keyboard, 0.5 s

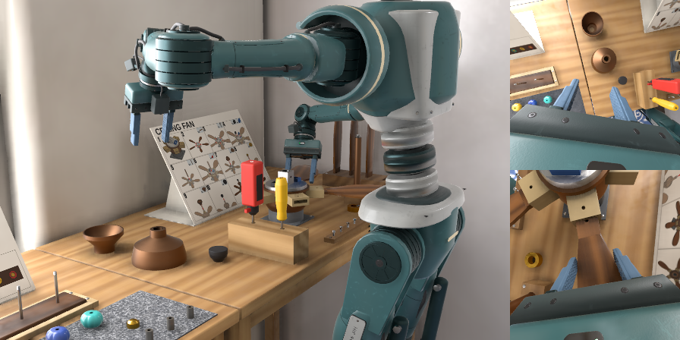R 130 499 1968, -14 86 -49, -96 0 28, 65. L -226 255 1380, -17 94 29, 86 0 50, 58. Base. Camera 1358, 0 23 97, 100 1 0

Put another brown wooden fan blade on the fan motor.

R> a5 r1 s18 x10
